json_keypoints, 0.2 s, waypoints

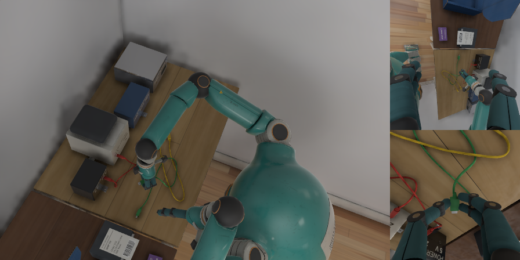R 480 34 890, -1 6 -100, -76 64 4, 12, tips 0 -16 145, 12 14 146, -12 13 146. L 277 227 1186, 38 0 -92, 92 0 38, 126, tips 0 75 145, 12 -74 147, -12 -74 147. Base. Camera 253 540 2221, 8 -51 -86, -94 -33 11
{"right": {"points": [480.6, 26.8, 1010.1, 492.0, 23.3, 889.6, 467.4, 44.0, 891.0], "thumb": [0.0, -15.8, 144.6], "index": [11.5, 13.8, 145.6], "middle": [-11.5, 13.5, 145.7]}, "left": {"points": [231.2, 227.8, 1296.5, 344.7, 227.0, 1213.7, 209.8, 227.5, 1157.6], "thumb": [0.0, 75.1, 145.4], "index": [11.5, -74.0, 146.6], "middle": [-11.5, -74.0, 146.6]}, "base": [0.0, 0.0, 0.000]}

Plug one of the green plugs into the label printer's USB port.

{"right": {"points": [503.2, -19.7, 1015.2, 508.6, -20.6, 894.9, 496.5, -4.4, 896.0], "thumb": [0.0, -2.1, 139.1], "index": [11.5, 2.8, 141.6], "middle": [-11.5, 2.6, 141.6]}, "left": {"points": [231.7, 228.1, 1296.1, 345.2, 227.5, 1213.3, 210.2, 228.0, 1157.3]}, "base": [0.1, 0.0, 0.000]}
